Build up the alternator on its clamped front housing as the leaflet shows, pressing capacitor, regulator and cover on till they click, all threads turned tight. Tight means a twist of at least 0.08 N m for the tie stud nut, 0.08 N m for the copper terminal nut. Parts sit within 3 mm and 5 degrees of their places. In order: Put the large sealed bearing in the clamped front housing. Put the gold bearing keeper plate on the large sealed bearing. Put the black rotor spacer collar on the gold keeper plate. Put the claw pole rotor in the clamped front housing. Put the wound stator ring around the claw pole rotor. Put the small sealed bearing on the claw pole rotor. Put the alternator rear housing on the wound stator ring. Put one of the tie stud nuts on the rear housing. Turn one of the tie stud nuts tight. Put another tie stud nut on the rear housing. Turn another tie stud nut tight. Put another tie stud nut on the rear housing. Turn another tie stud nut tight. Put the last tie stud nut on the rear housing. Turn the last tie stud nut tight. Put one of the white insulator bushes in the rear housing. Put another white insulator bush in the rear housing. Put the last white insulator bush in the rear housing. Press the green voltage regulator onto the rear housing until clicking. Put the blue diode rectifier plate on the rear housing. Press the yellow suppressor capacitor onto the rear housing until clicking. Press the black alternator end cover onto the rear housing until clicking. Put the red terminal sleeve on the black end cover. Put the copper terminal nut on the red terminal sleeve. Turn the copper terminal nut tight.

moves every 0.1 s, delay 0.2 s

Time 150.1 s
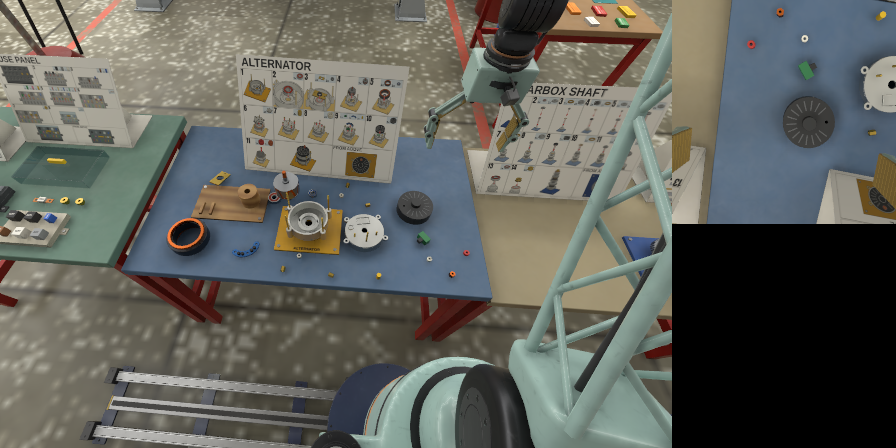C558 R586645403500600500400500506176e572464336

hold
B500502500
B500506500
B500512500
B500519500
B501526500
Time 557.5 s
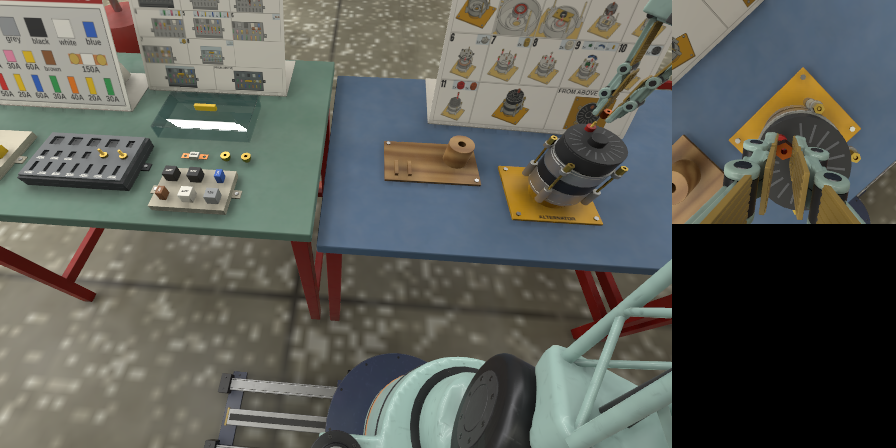C558 R641600385501600500558500418015e589449301

R500503500500500501500
hold
hold
hold
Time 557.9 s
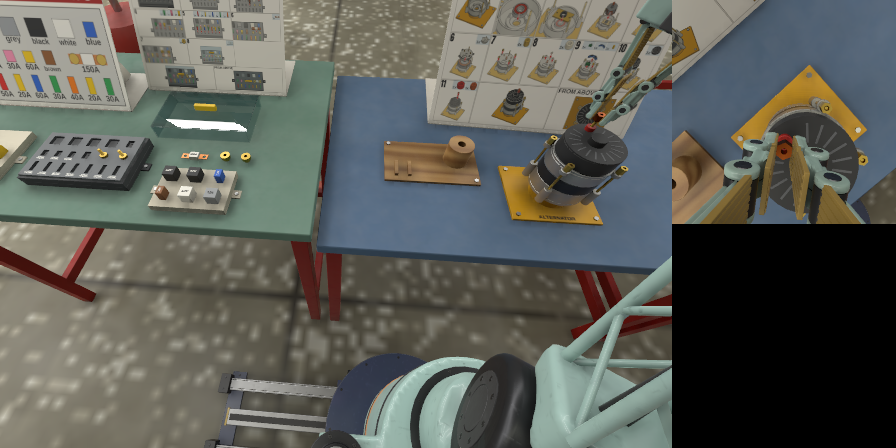C558 R640602385500600501558501419015e590449302

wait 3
R501501500
R501503500
R501504500
R500504500
R500504499
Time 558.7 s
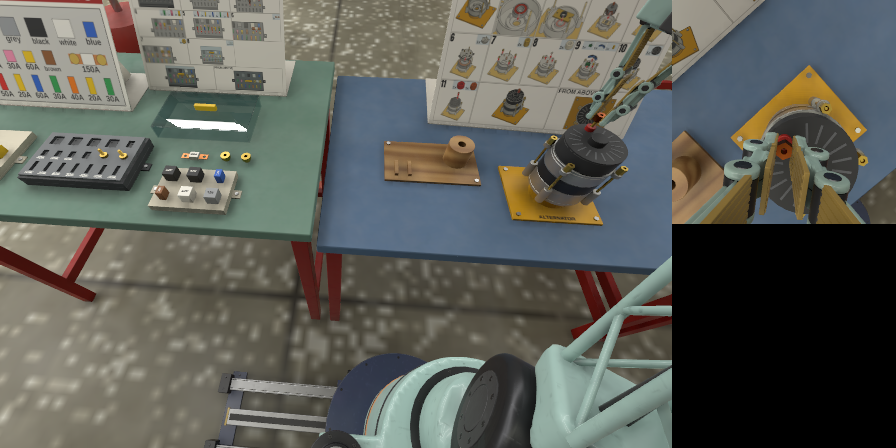C558 R641603385500600501558500419015e590450302

R500506500
R500500500
hold
hold
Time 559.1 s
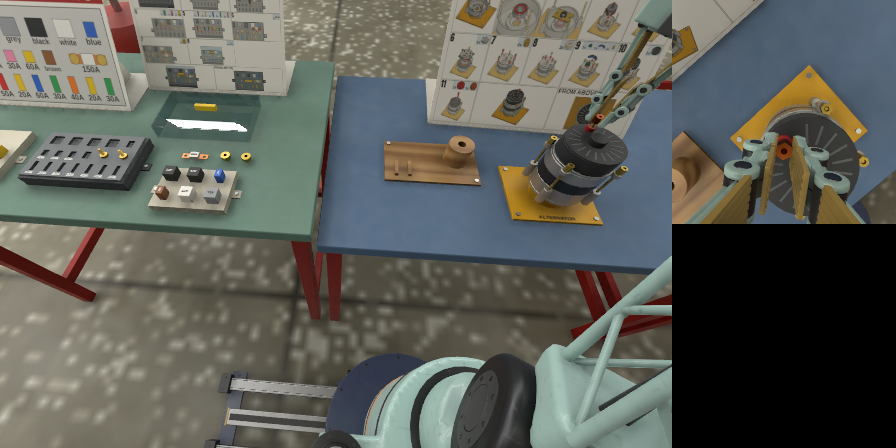C558 R641604385500600501558501419015e591450303

hold
hold
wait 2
R499500499
R498501498
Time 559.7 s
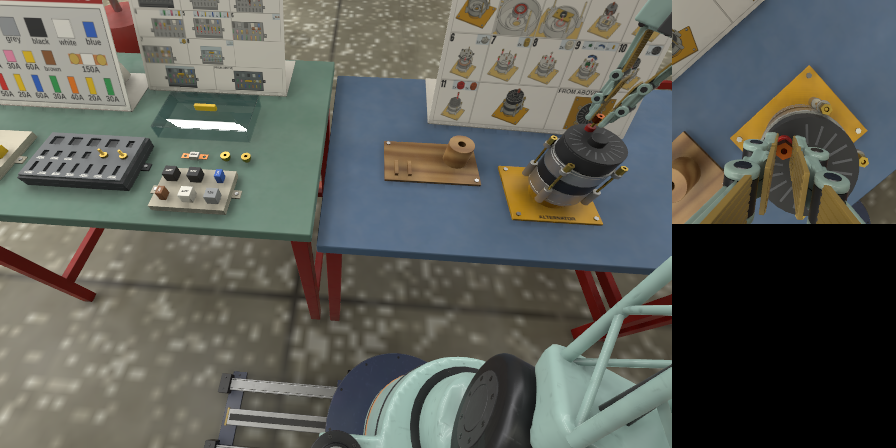C558 R641603385500600501558500419015e590450302

hold
R499501499
hold
R500501499500500500500
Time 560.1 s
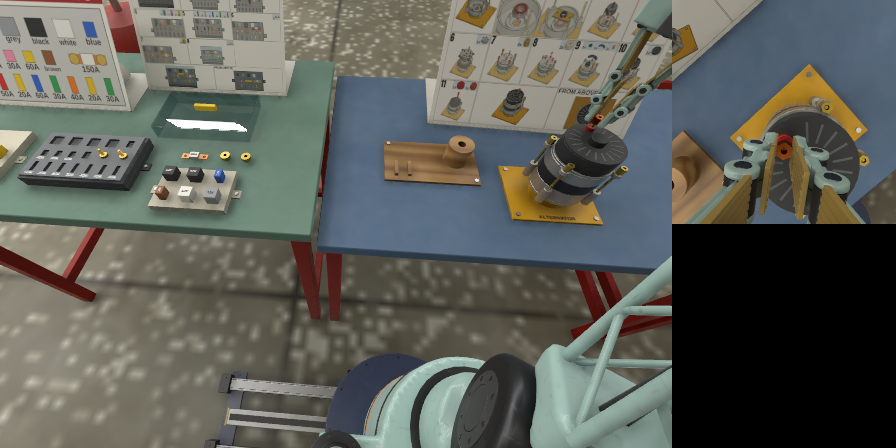C558 R640603384500600501558501419015e590449302

R500502500
R500504500
R500505500
R500504500
R500502500
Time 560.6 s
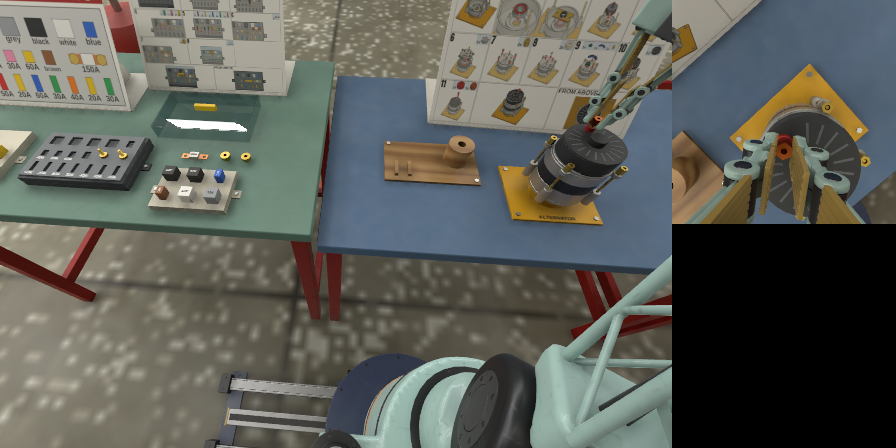C558 R640605384501600501558501419015e590450303

hold
hold
R500502501500517500500
R500502501500534500500
R500502500500542501500
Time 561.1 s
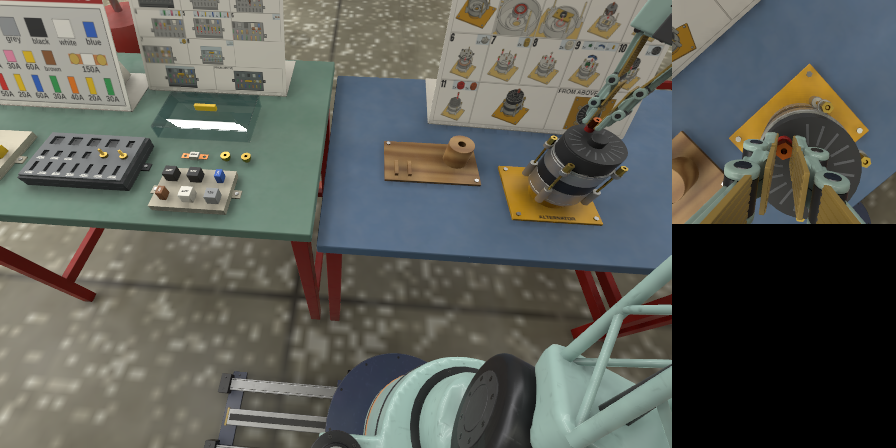C558 R640605384500600501551500414015e590450303

R501502500501543501500
R500502500500543500500
R500502500500543500500
R500502500500543500500
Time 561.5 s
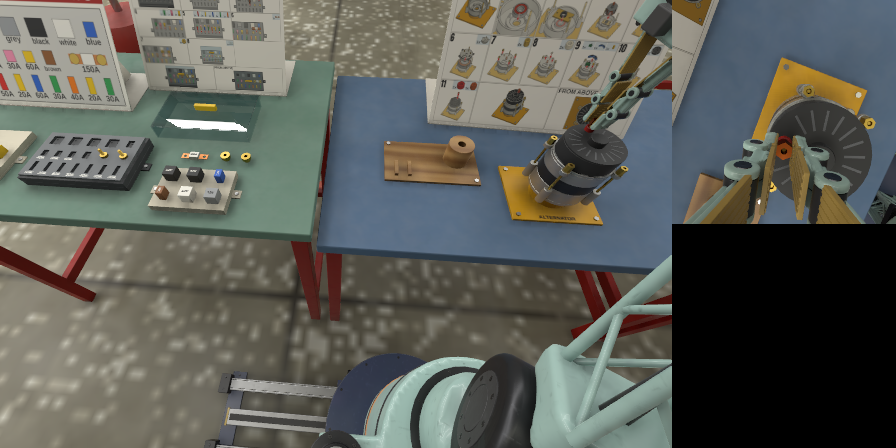C558 R640605384500600501499501400015e591450303

R500502500501543501500
R500502500500543501500
R500502500501543501500
R500502500500543501500
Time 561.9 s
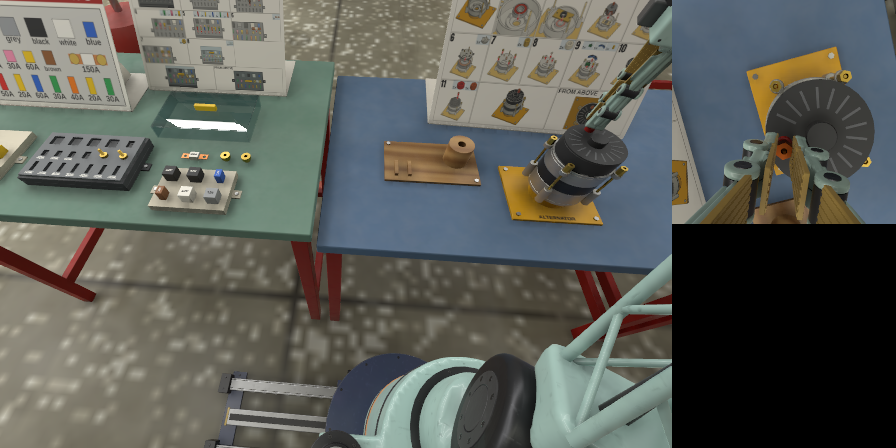C558 R640605384501600501441501419015e591450303

R500502499500543500500
R500502499500542501500
R500502499501542500500
R500502499500543501500
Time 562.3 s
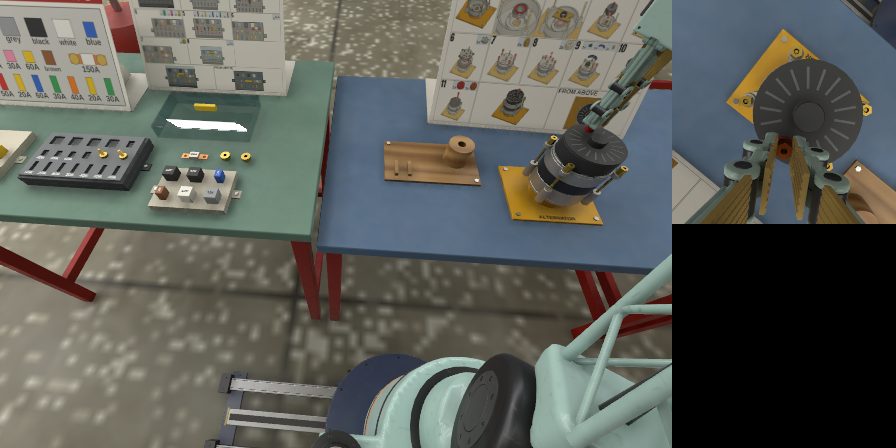C558 R640605384501600501405501469015e591450303

R500502499500543501500
R500501499500543501500
R499501499500543500500
R499501499499543501500
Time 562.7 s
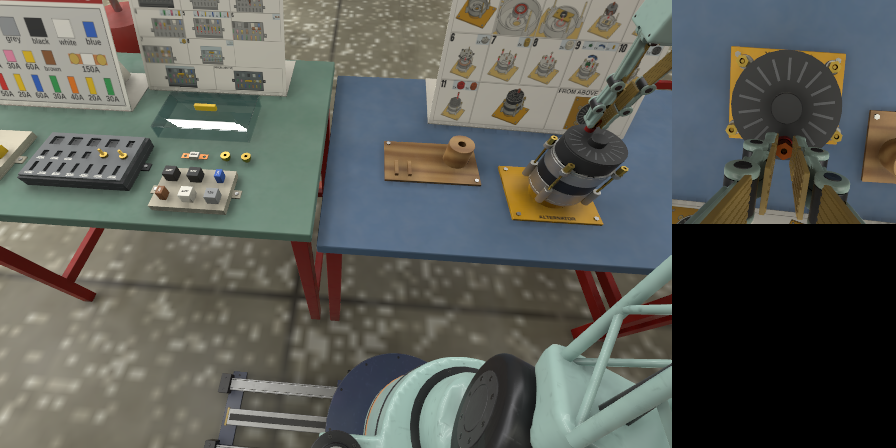C558 R641605385500600501404500529015e591450303

R499501499500543501500
R499501499500543501500
R499501499500542501500
R499501500500543501500
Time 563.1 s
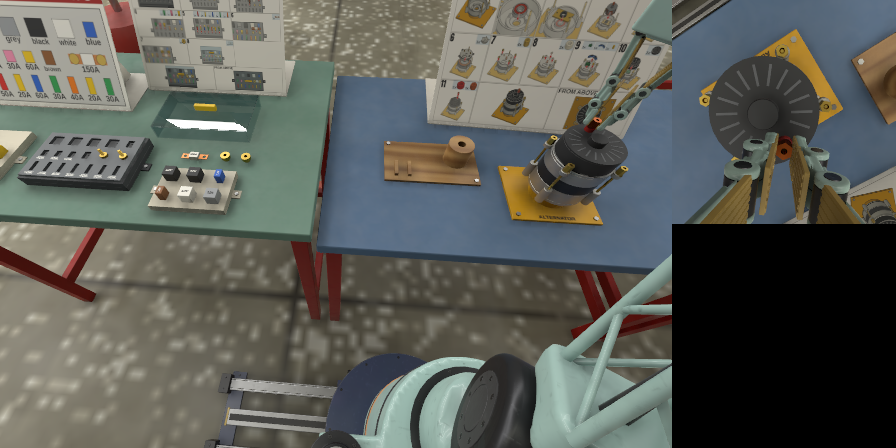C558 R641605384501600501440500580015e590450303

R499501500500543501500
R499501500501543501500
R499501500501543501500
R499501500501542501500
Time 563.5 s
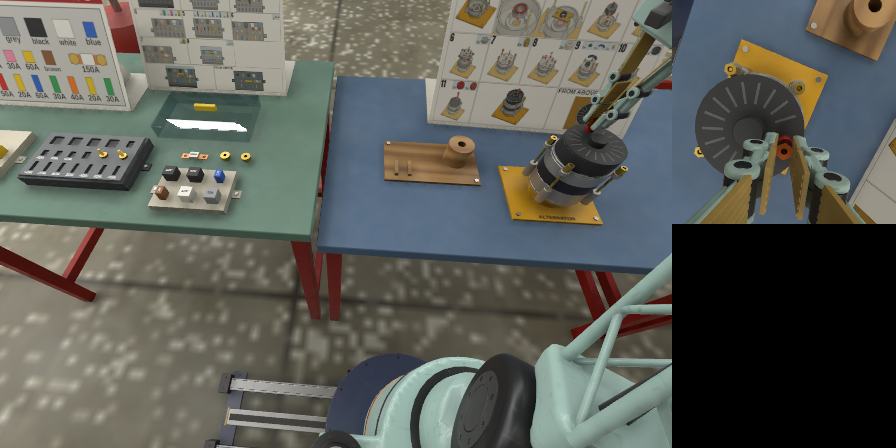C558 R641605384501600500498500600015e591450303

R499501500500542501500
R499501500501543501500
R499501500500543501500
R499501500501543501500
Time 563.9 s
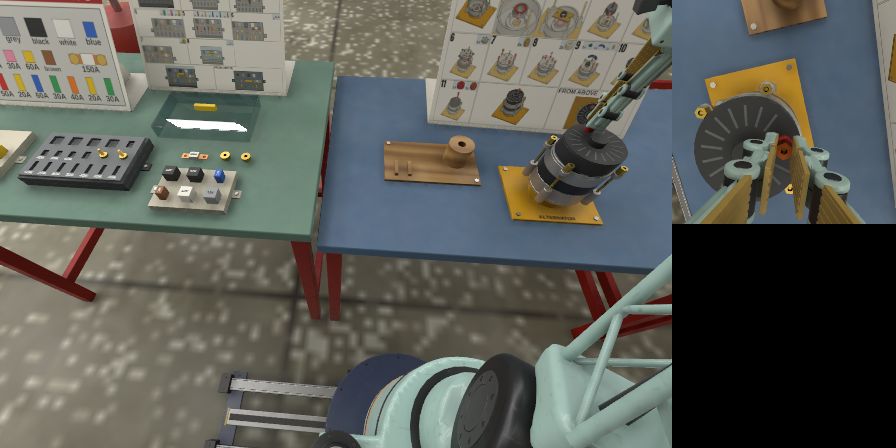C558 R641605384501600500556499583015e590450303

R499501501500543501500
R499501501501543501500
R499501501501543501500
R500501500501543500500
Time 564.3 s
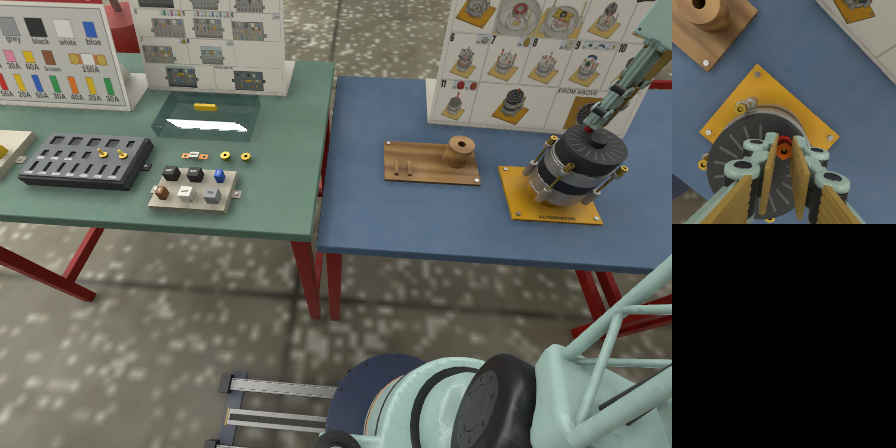C558 R641605384501600500594499535015e591450303

R500501500500542501510
R500501500500532501508
hold
R499500500500503500500
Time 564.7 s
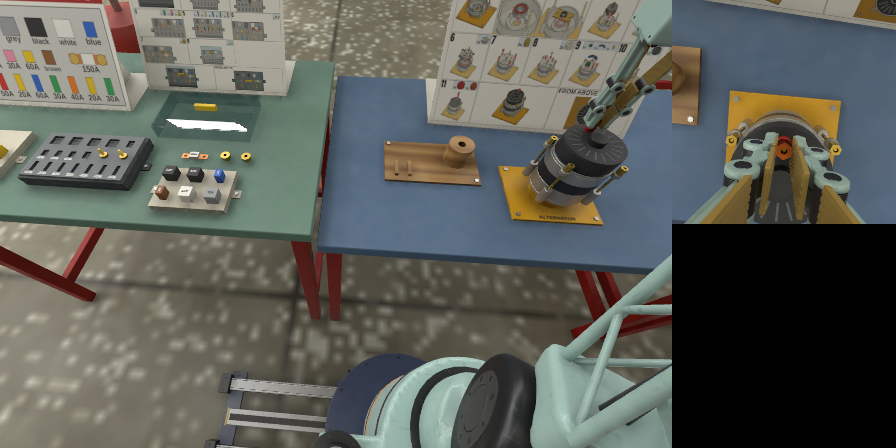C558 R641605384500600501597500475019e591450303

R500500500
R500500501500489500500
R500500500500473500500
R500500500500461499500
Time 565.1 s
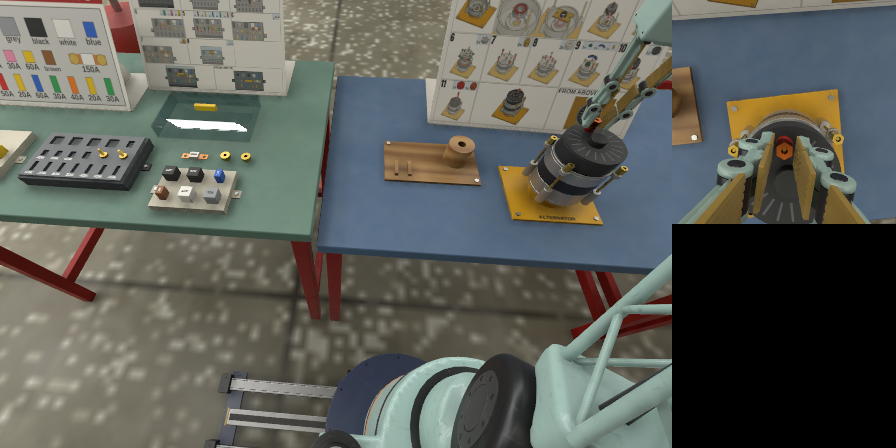C558 R640605384500600501595500469023e591450303

R500500500500458499500
R500500500500458500500
R500500500500458500500
R500500500500457500500
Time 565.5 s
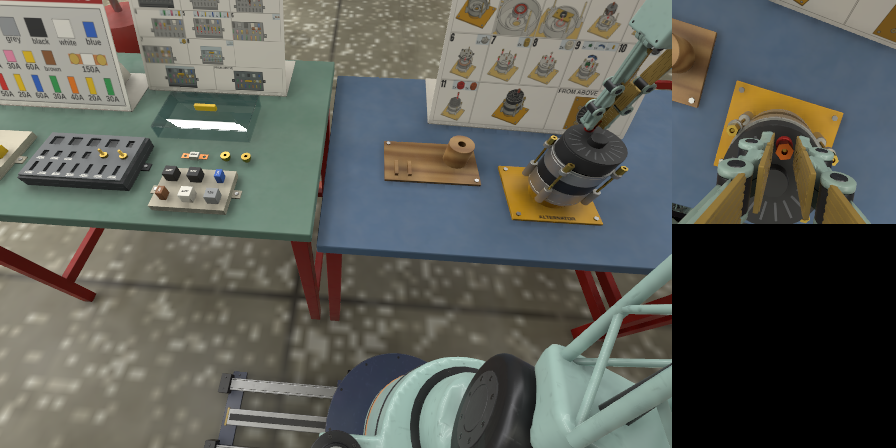C558 R640606384501600501597499524023e591450303

R500500500500457499500
R501500500500458499500
R500500500500458500500
R500500500500458500500
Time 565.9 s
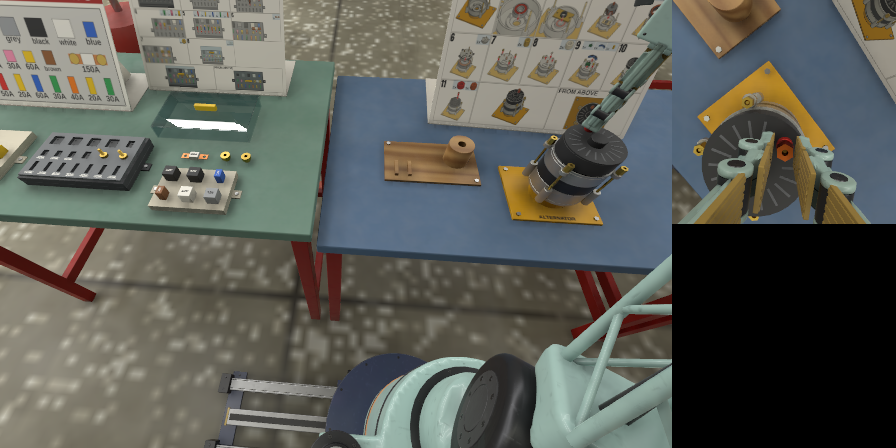C558 R640605384501600501565499576023e591450303

R500500500500458499500
R500500500500458499500
R500500500499458499500
R500500500499458500500
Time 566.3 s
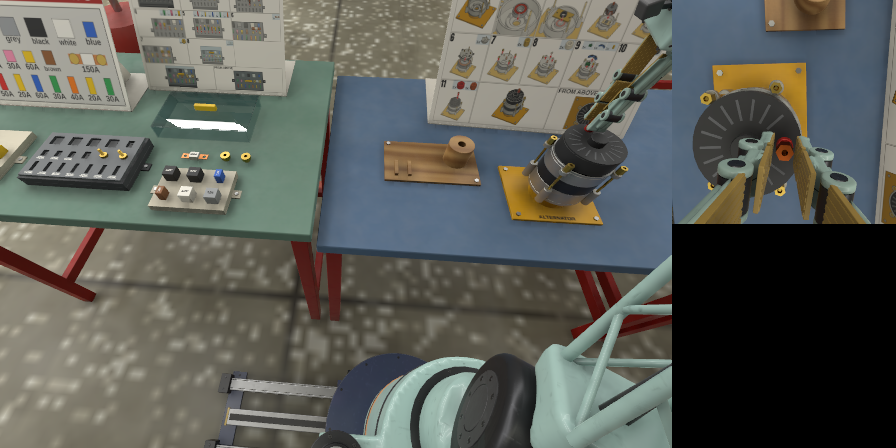C558 R640605384501600501509498600023e591450303

R500500500500458500500
R501500500500458500500
R500500500500458499500
R500500500500458499500
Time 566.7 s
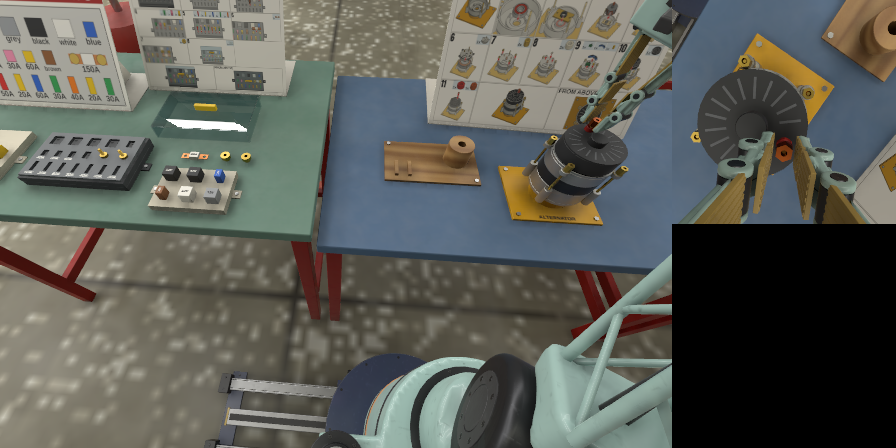C558 R640606384500600501449499586023e591450303

R500500500500458499500
R500500500500458500500
R500500500500458500500
R500500500500458499500
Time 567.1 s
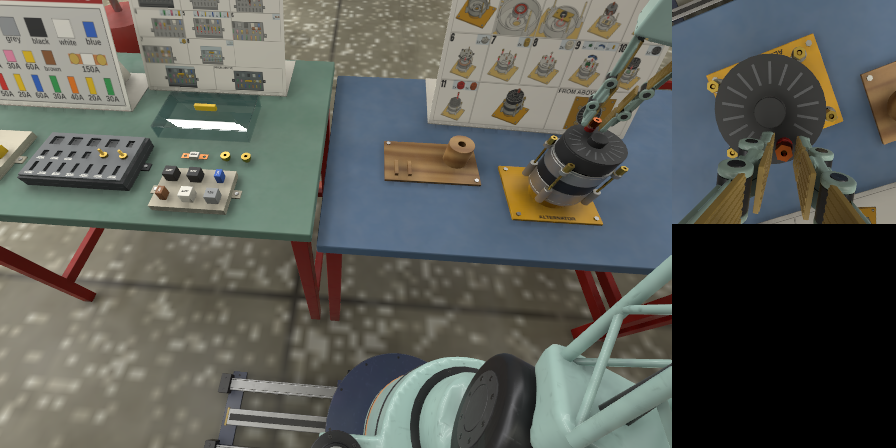C558 R641605384501600501409500541023e591450303

R500500500500458499500
R500500500499458499500
R500500500499458500500
R499500500500458500500
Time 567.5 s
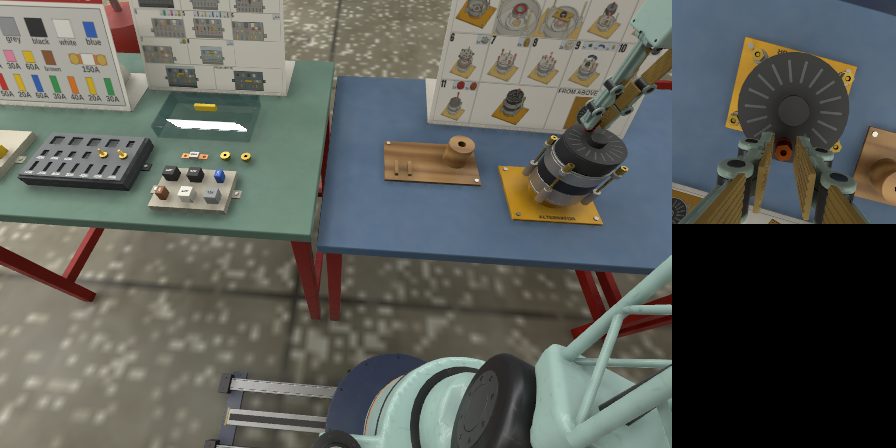C558 R641606384500600501402501480023e591450303

R500500500500458500500
R500500500500458499500
R500500500500458499500
R500500500500458499500
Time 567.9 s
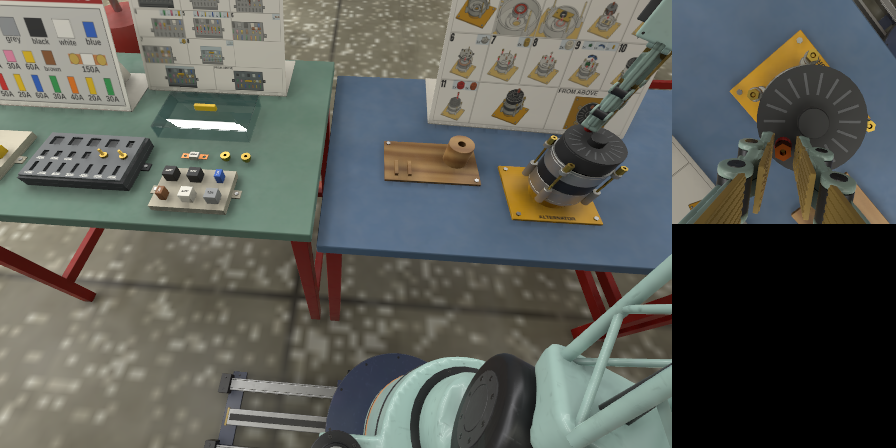C558 R640605384500600501432501427023e591450303

R500500500500458500500
R500500500500458500500
R500500500500459500500
R500500500500472500500
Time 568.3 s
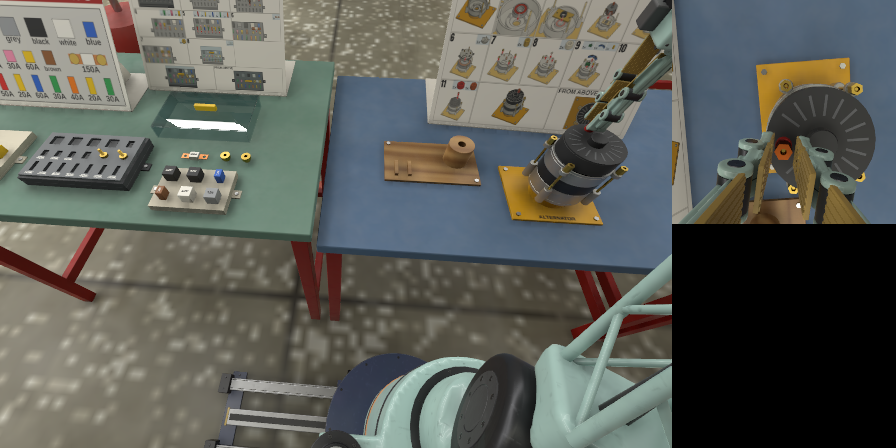C558 R640605384500600501487501401023e591450303

R500500500500488500500
hold
R500500500500501500487
hold
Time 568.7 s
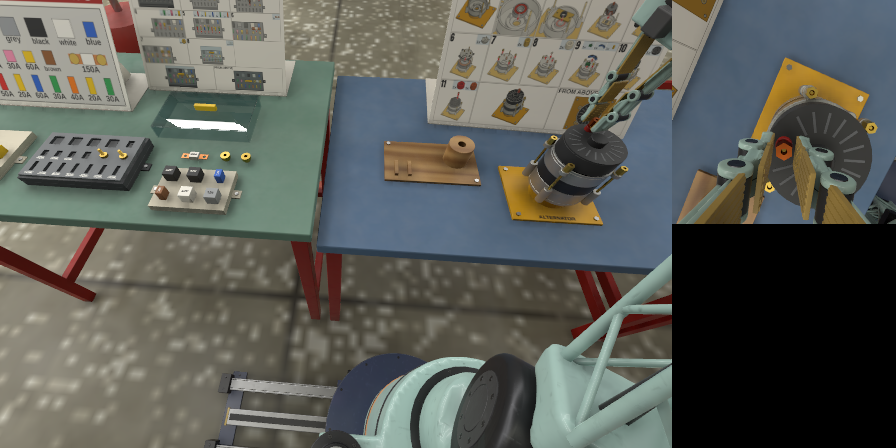C558 R640605384500600501521501402023e591450303

hold
hold
hold
hold
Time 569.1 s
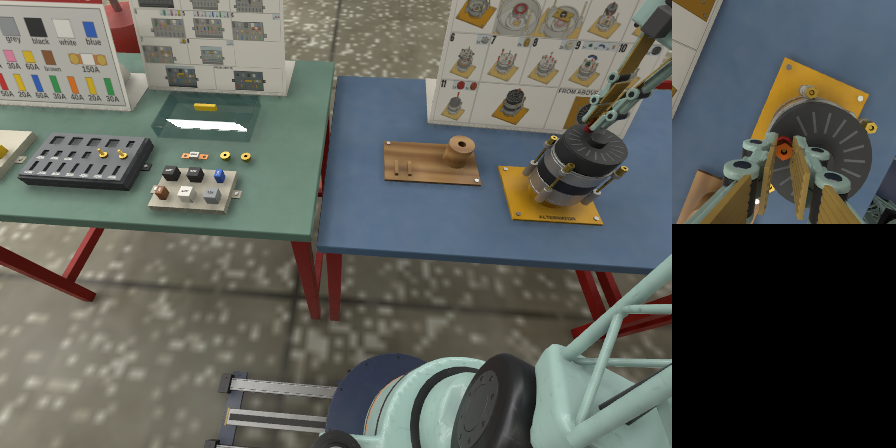C558 R640606384500600501520501402015e591450303

R500500500500517500500
R500500500500534500500
R500500500500542500500
R500500499500542500500
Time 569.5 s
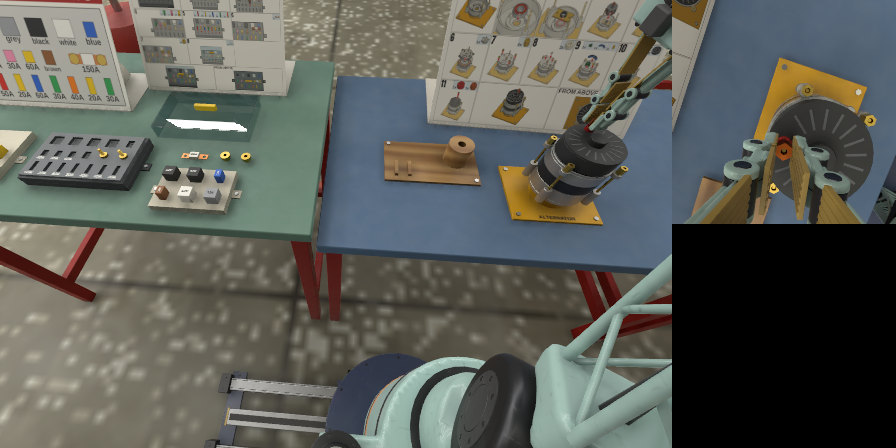C558 R640606384500600501496501400015e591450303

R500500499500542501500
R500500499500542501500
R500500500500542501500
R500500500500542500500
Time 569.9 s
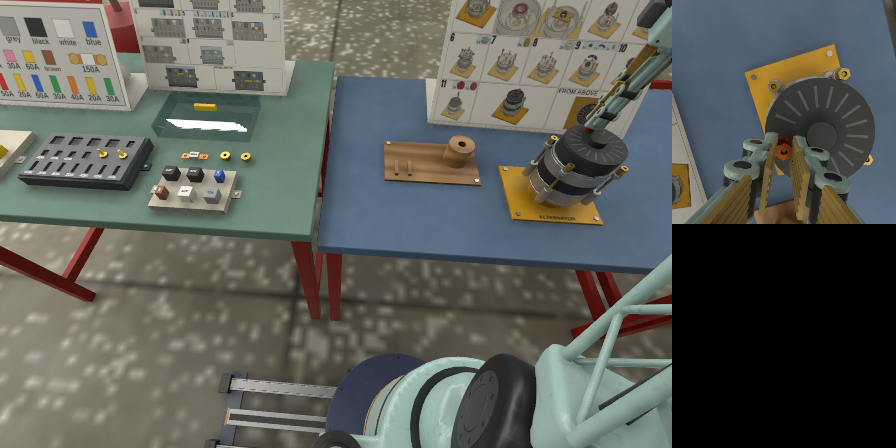C558 R640606384500600501439501421015e591450303

R500500500500542500500
R500500499500543501500
R500500499500543501500
R500499499500542501500
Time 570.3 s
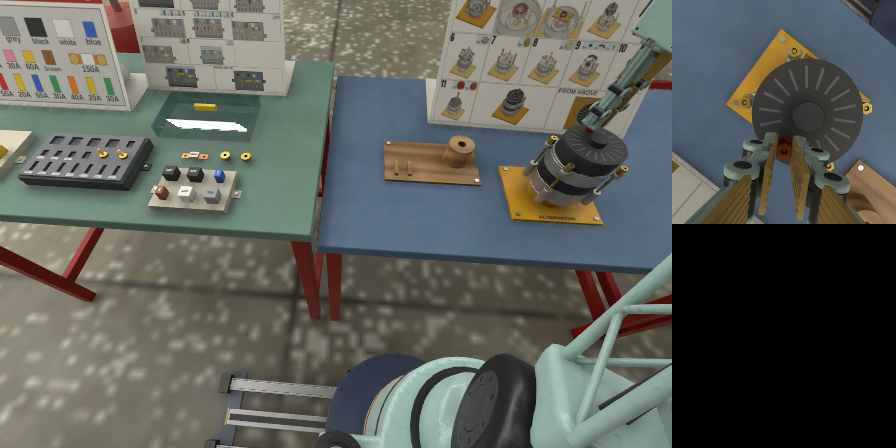C558 R640606384500600501404501472015e591450303

R500499499500542500500
R500499499500542500500
R499500500500542501500
R499500500500542501500
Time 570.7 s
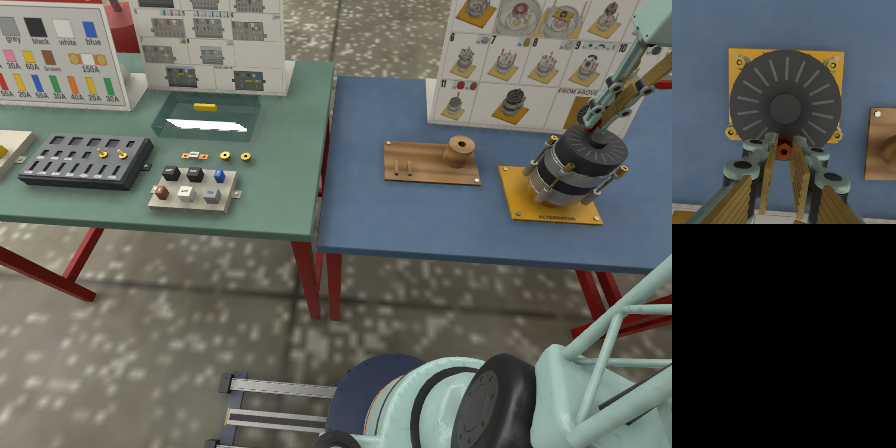C558 R641606384501600501406500533015e591450303

R499499499500542501500
R499499499501542501500
R499499499501542501500
R499499500500542501500
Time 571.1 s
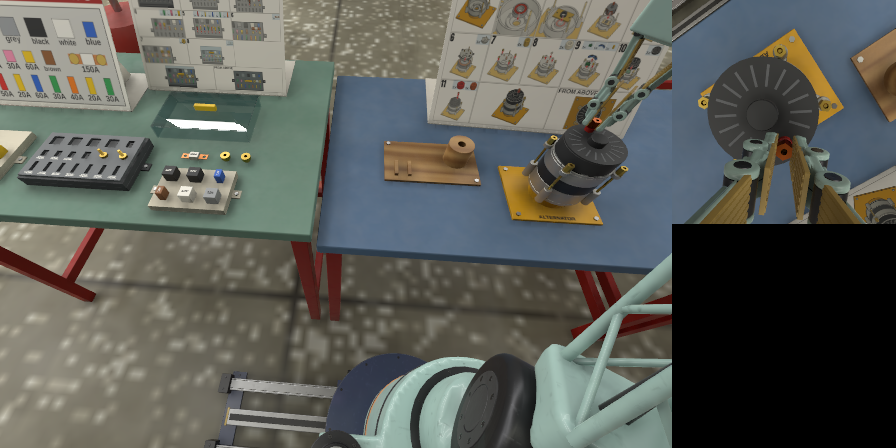C558 R641606384501600501442500581015e590450303

R499499500500542501500
R499499500500542501500
R499499500501542501500
R499499500501542501500
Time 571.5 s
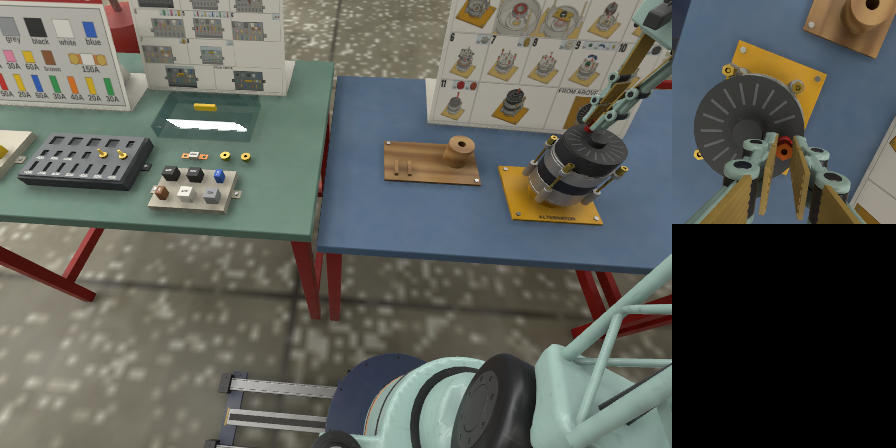C558 R641606384501600501500499600015e590450303

R499499500501542501500
R499499500500542501500
R499499500500542501500
R499499500501542501500
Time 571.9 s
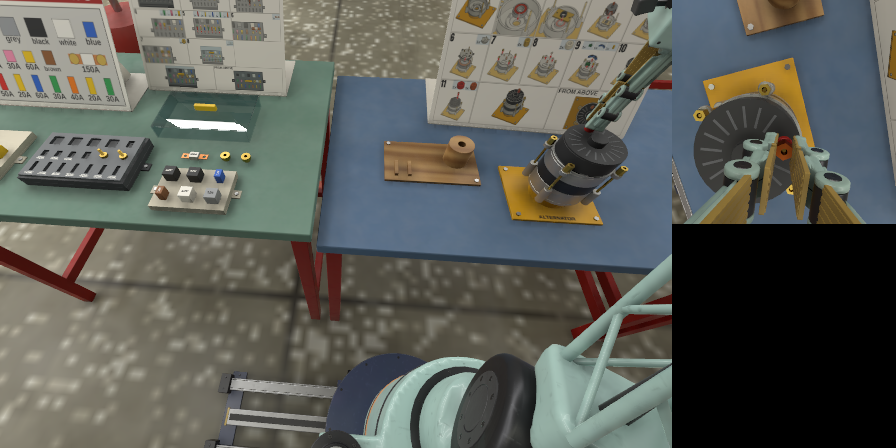C558 R641606384501600501558499581015e591450303

R499499500501543501500
R499499500501542501500
R499499501500542501500
R499499501500542501500
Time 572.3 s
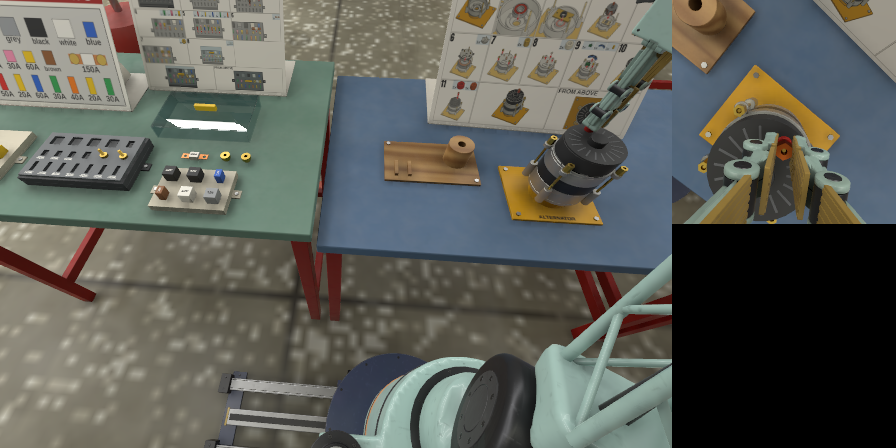C558 R640606384501600501595499533015e591450303

R500499501501542501500
R500499500501537501510
R500499500501522500508
R500499500500507500500
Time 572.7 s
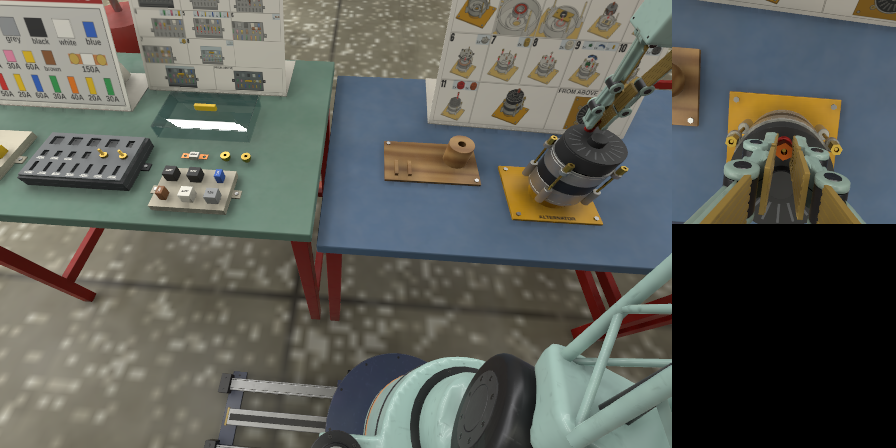C558 R641606384500600501597500474015e591450303

hold
hold
hold
R500500500500495500500
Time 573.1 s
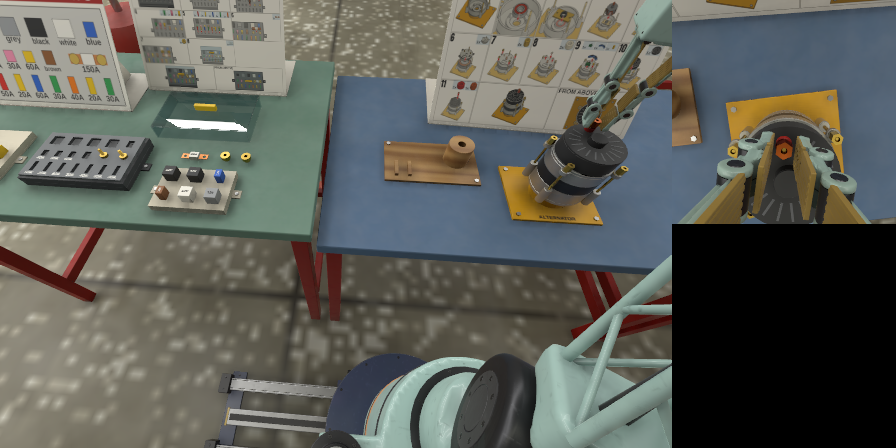C558 R640605384501600501595500468023e591450303

R500500500500480500500
R500500500500465500500
R500500500500458500500
R500500500500457499500
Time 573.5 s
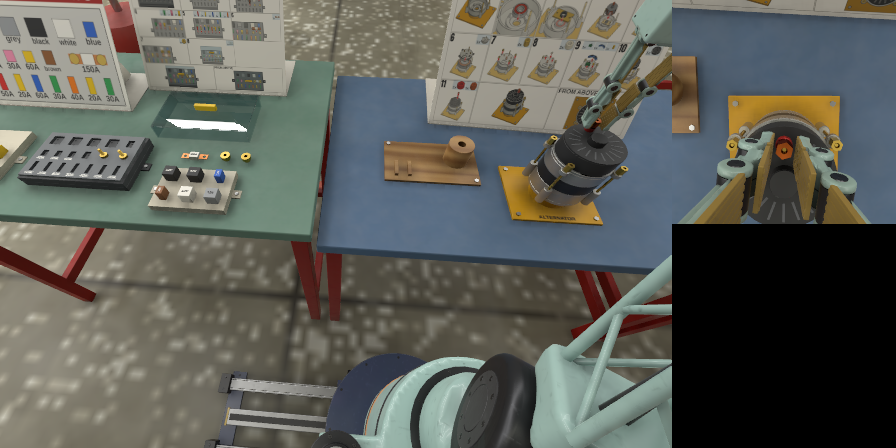C558 R640605384500600501600500494023e591450303

R500500500500458499500
R500500500500458499500
R500500500499458500500
R500500500499458500500
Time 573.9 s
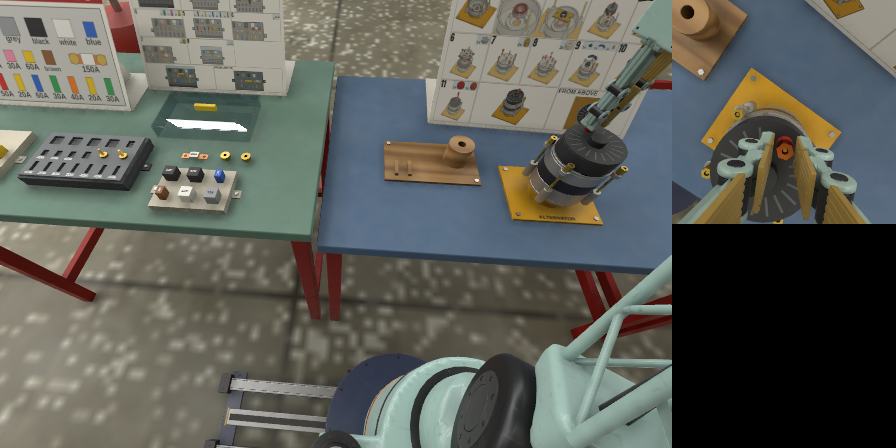C558 R640605384501600501585499553023e590450303

R500500501500458500500
R500500500500458500500
R500500500500458499500
R500501500500458499500
